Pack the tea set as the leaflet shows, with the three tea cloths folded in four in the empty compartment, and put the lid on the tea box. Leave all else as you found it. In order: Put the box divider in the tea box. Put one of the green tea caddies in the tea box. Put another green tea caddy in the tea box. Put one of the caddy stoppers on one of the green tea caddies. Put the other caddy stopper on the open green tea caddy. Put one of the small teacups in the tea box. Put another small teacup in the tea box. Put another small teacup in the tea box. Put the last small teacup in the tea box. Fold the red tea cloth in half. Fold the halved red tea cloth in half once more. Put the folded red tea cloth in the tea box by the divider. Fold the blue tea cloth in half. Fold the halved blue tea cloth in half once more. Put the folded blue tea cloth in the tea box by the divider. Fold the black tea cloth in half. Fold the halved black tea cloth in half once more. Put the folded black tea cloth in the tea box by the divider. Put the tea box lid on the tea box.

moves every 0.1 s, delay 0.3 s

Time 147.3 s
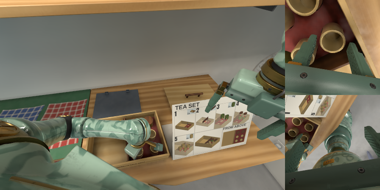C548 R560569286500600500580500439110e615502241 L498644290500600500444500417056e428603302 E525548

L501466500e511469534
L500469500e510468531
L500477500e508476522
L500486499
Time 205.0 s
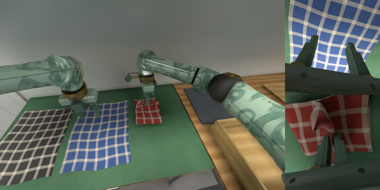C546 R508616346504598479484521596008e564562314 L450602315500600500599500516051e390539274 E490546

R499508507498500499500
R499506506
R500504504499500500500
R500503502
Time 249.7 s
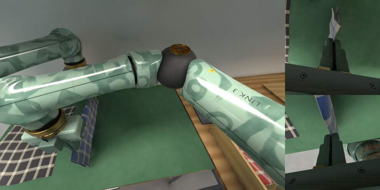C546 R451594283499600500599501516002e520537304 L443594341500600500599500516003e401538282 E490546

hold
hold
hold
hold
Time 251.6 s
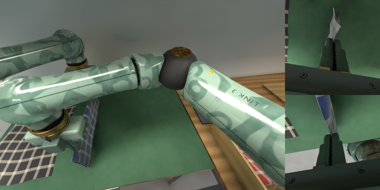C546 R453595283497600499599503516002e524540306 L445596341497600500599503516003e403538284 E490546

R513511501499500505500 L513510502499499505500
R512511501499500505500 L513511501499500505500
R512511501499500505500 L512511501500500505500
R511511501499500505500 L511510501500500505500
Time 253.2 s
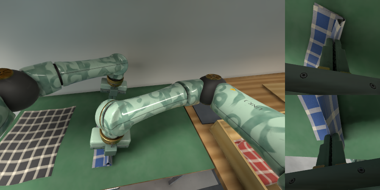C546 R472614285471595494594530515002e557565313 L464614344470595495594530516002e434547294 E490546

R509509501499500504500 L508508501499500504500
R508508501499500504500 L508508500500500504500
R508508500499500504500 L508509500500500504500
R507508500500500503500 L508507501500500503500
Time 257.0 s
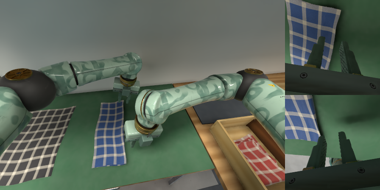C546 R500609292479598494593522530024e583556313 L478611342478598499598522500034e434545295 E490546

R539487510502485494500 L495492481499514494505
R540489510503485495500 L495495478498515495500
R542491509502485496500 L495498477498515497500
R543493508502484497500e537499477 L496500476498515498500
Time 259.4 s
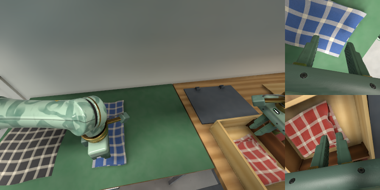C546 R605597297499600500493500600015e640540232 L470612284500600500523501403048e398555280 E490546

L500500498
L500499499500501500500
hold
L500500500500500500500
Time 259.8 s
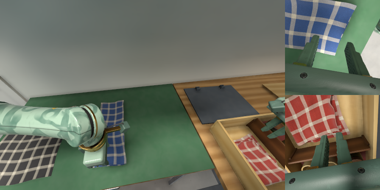C546 R611598295500600500486500599015e640539229 L470613281500600500517500401048e398557279 E490546

hold
R500502499 L500501500
R501506499 L500503500
R502512498 L500506499501500500500
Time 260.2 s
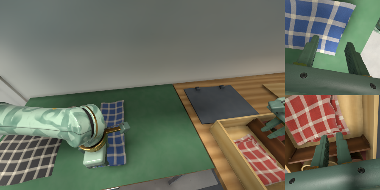C546 R611598295500600500486500599015e640539229 L470613281500600500516500401048e398557279 E490546

R503517497 L500508499502500500500
R505521496 L500510498503500501500
R505524496e500506496 L501512498503500501500
R505525496 L501512499503500500500
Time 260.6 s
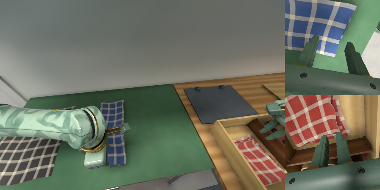C546 R612602295500600500486500599015e640540229 L470615281500600502516502401048e398559279 E490546

R505524496 L500512499503500500500
R504522496 L500511498503500501500
R503519496 L500510498
R502515498 L500508499501500500500
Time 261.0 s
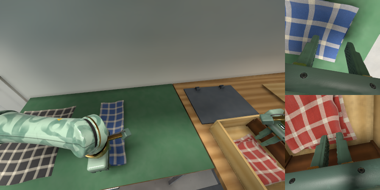C546 R614613293500600500486500599015e640542228 L470620281499600506516506401048e399563278 E490546

R501510499 L499507500501500500500
R501506499 L500505500
R500505499 L500504500
R500504500 L500503499
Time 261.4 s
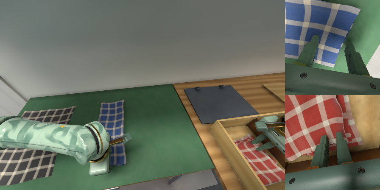C546 R615620293500600500486500599015e640542229 L470624280498600508516508402048e399566277 E490546

R500503500 L500503499
R500502500e500504499 L500502500
R500502499 L500502500
hold
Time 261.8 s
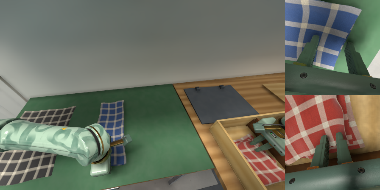C546 R615622293500600500486500599015e640542229 L471626280498600508516508402048e399567277 E490546

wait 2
R500501500 L500503501501499500495
R500502500 L499503503501499500490
L499503504
R500500501 L499502506501500501494
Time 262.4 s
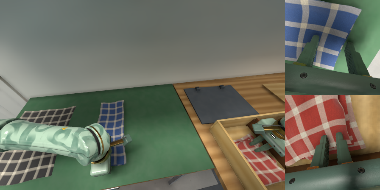C546 R615622292500600500486500599015e640543229 L471626280499600508516508402048e399567277 E490546

R501500503 L498502507
R502500504 L499502507502500500495
R502500505 L499502507
R502499505 L499502506502499500493
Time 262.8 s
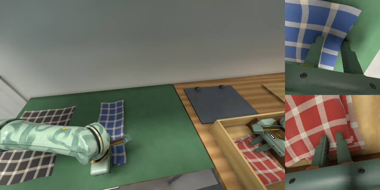C546 R615623293500600500486500599015e640543230 L471626281499600507516507401034e399567277 E490546

R502500505 L499502506
R502500504 L499502505501499501493
R502500504 L499502506
R503500505 L499502506501500500493
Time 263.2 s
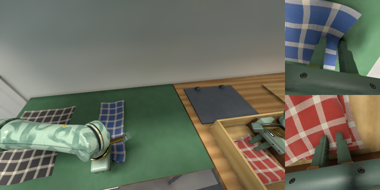C546 R616623295500600500486500599014e640543231 L470626282499600507516508402023e398567277 E490546

R502500505 L499503506
R502499505 L499503506501500500494
L498503506501500500494
L498505507
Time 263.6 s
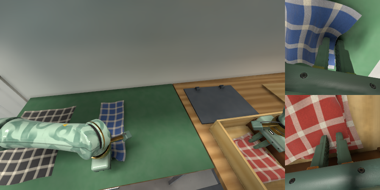C546 R617623296500600500486500599014e640543233 L470626284499600508516508402012e398567277 E490546

hold
L499504505
hold
hold
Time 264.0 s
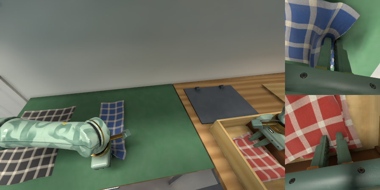C546 R618623297500600500486500599015e640543234 L470626285499600508516508402008e398567277 E490546

hold
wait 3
R499501502
hold
hold
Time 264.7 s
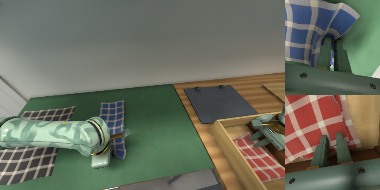C546 R618623297500600500486500599015e641543233 L470626285499600508516508402008e398566277 E490546

hold
R500501500
R500502501
R500503501
hold
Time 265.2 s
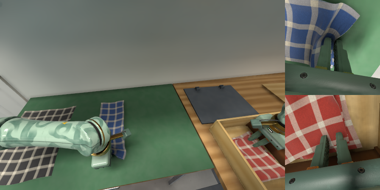C546 R617623298500600500486500599014e641543234 L470626285499600508516508402008e398566277 E490546

R500503500
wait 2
R500502501 L499503504
R501502502 L499501505
R501502503 L498497506
R502502504 L499493506
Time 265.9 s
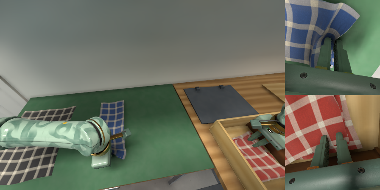C546 R617623298500600500486500599014e641543234 L470626285499600508516508402008e398566277 E490546

R502502504 L499489507
R503502504 L499486507
R503502504 L499485508499500500495e500491503
R503502504 L499485510e500491503
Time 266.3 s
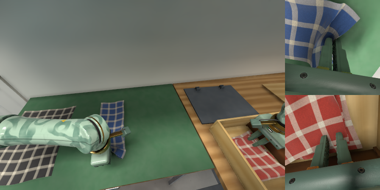C546 R618623299500600500486500599014e641543235 L469623287499600509516509402003e398564277 E490546

R502502504 L499485512499500500500e500490503
R502502504 L498486513499500500500
L498486514498500500500
L498486515
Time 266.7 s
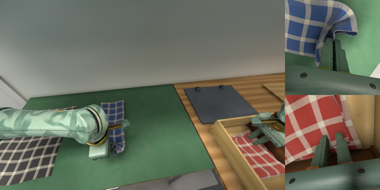C546 R619623300500600500486500599014e641543236 L469617291499600508516508402003e398559278 E490546

L498486515499500500500
L498486515499500500500
L498486515498500500500
L498486515
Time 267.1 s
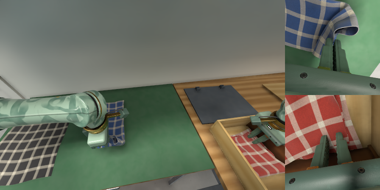C546 R619623301500600500486500599014e641543236 L468611297499600505516506401003e398555279 E490546

L498486515499500499500
L498487515498500499500
L498488515
L499488515498500500500
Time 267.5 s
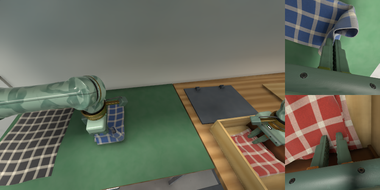C546 R619623301500600500486500599014e641543236 L467605303499600503516503401003e398551280 E490546

L498490515498500500500
L498494517497500500500
L498498518497500499500
L497500518497500499500
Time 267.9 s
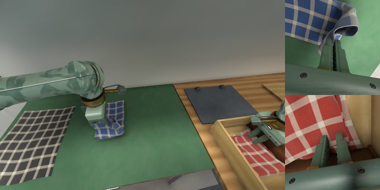C546 R619623301500600500486500599014e641543236 L466600309500600500516500401003e400547282 E490546

L497502518496500500500
L498504518496500500500
L498506517497500499500
L497508516497500499500
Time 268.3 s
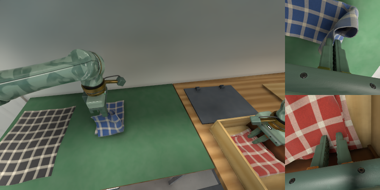C546 R619623301500600500486500599014e641543236 L465599317501600495516495401003e403548284 E490546

L498510516497500500500
L499512515497500500500
L499513514498500500500
L498513515498500499500
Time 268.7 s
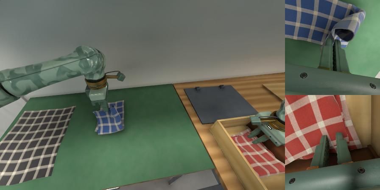C546 R619623301500600500486500599014e641543236 L464602324502599489516489402003e407550286 E490546

L498513515497500499500
L498513514497499500500
L498513514498500500500
L498513514498500500500
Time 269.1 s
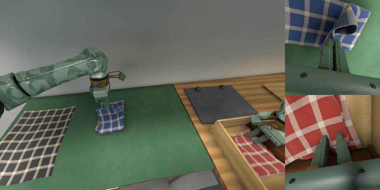C546 R619623301500600500486500599014e641543236 L463608331503599485516485402003e412554288 E490546

L498512514497500500500
L499512513497500500500
L499511511498500499500
L499510510498500499500
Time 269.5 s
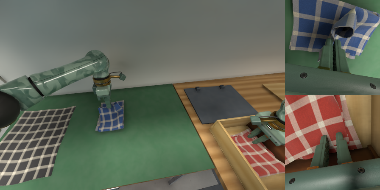C546 R619623301500600500486500599014e641543236 L462613337503598481516481403003e418557290 E490546

L499510510
L499510509498500500500
L499508508
L499506507498500500500
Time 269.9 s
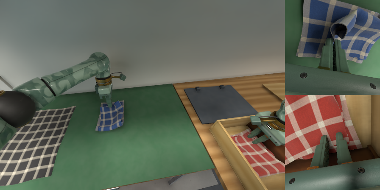C546 R619623301500600500486500599014e641543236 L462618342504597477516477404003e425559291 E490546

L500505504
L500503502
L500501501
hold
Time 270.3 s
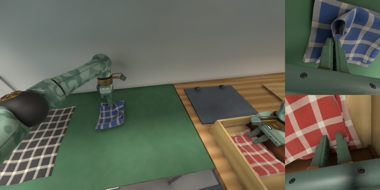C546 R619623301500600500486500599014e641543236 L461621345504597474516474405003e432560293 E490546

hold
hold
R499502499 L500500501
R498502498 L500500502501500500500
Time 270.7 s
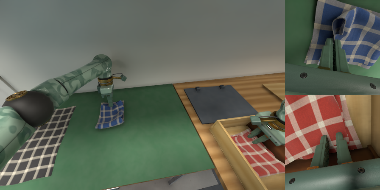C546 R619623301500600500486500599014e641543236 L461622346504597475516474405003e433560293 E490546

R497502497500500500500 L499499504502500500500
R497502497 L498499506503500501500
R497502496 L498500507504500501500
R497502496 L499500508504500501500
R496502496 L498500509505500500500
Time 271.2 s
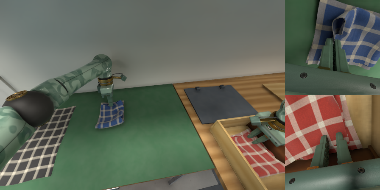C546 R618623300500600501486499599015e641543236 L461622347504597477516476404003e433560293 E490546

R496502496 L498500509505500500500
R496502496 L498500508504499501500
R496502496 L499500506504500501500
R496502496 L499500505
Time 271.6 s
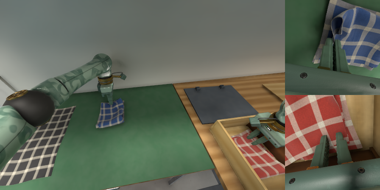C546 R617623299500600501486499599015e641543235 L460622351503598483516483403003e432560293 E490546

L499500503502500500500
R498502498
L500500500
hold
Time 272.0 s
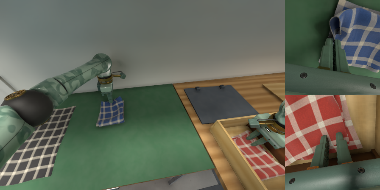C546 R616623298500600501486499599015e641543235 L459622353502599487516487402003e433559293 E490546

hold
hold
R499501498 L500500500500500500510
R499499498 L500500501500500500509
R500497499 L500499501501500500500
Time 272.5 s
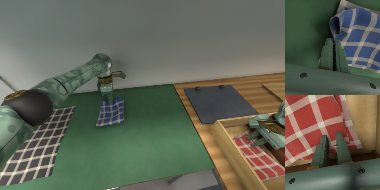C546 R616623298500600501486499599015e641543235 L459622353502599488516488402003e432559293 E490546

R500494499 L500497501502500500507
R499488500 L499495502503500501500
R498483500500500500503 L499493502503500501504
R497479500500500500503e500500494 L499490502503500500500
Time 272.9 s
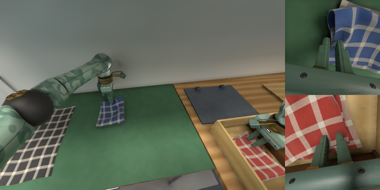C546 R615622298500600500486500599015e641543234 L459622353502599489516488402012e432559292 E490546

R496476500e500500494 L499488502504500500504
R495473500e500498496 L500486502504500500500
R495472500e500499497 L500486502503500501500
R496473501 L500486502503500501500
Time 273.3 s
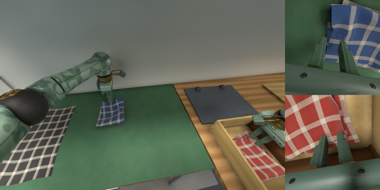C546 R615615298500600500486500599018e640543232 L459619355501600493516493402027e428558292 E490546

R497478500500500500503 L500488501503500500503
R497484500 L499491501502500500500
R498490500 L499494500501500500500
R499495500
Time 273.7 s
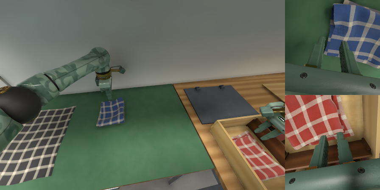C546 R613604298500600501486499599021e640542231 L459613355500600498516498401030e425555292 E490546

hold
hold
hold
hold
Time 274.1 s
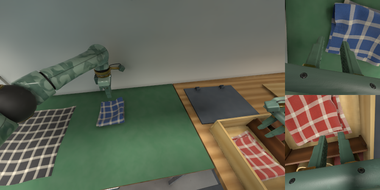C546 R612600298500600501486499599021e640541231 L459611356500600499516499401030e425555292 E490546

hold
hold
R500499499
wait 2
R500500499
hold
R495499501 L497498497500498500500
R489498503500500500503 L493496494500496500503
R479497505 L486493490501493500500
R470496508500500501507 L480491485501490500505
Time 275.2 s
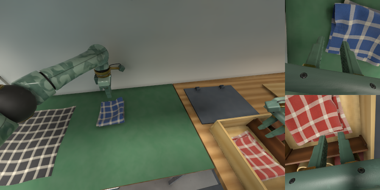C546 R612600298500600501486500599021e640541232 L459611356500600499517499401030e424555292 E490546

R462495510 L475489480500487500500
R458494512499500500511 L472488478499485500503
R456494513 L470488477499484500500
R455495512500500501513 L470488477500484500500
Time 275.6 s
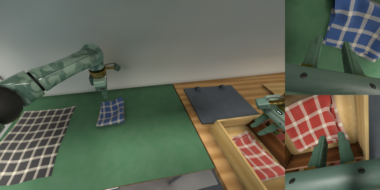C546 R602599301500600500486500599021e641541241 L453608351500600501528501404035e412553288 E490546

R454496511 L471489478500484500500
R453497509501500501503 L473490480499485500504
R451500508 L474493482499486500500
R450502508501500501503e476503550 L476495483499487500500
